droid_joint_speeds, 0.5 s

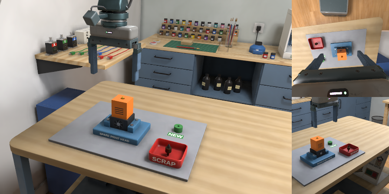R joints -8 23 5 88 -2 70 7, 569 111 1024, -1 0 -100, -12 99 0, 110. Torso joints 448. Camera 51 -259 1239, 81 43 -41, 48 -88 4

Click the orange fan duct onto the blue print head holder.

done
